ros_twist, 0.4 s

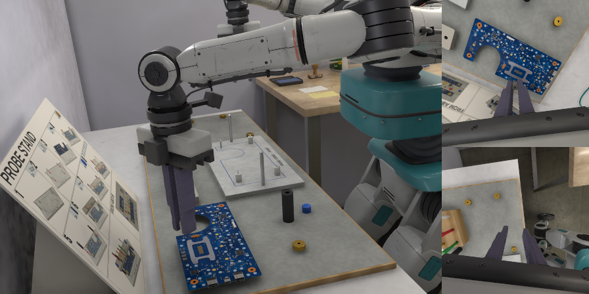R 352 -348 164, 0 0 -100, -98 18 0, 36. L 571 368 85, 0 1 -100, -64 77 0, 12. Base. Camera 550 1031 461, -7 -93 -35, -99 11 -9

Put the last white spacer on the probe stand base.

right_twist: {linear: {x: 0.000, y: 0.000, z: 0.000}, angular: {x: 0.00, y: 0.00, z: 0.00}}
right_gripper: {position: 0.036}
left_twist: {linear: {x: -0.053, y: -0.228, z: 0.000}, angular: {x: 0.00, y: 0.00, z: 0.00}}
left_gripper: {position: 0.000}
cmd_vel: {linear: {x: 0.000, y: 0.000}, angular: {z: 0.000}}
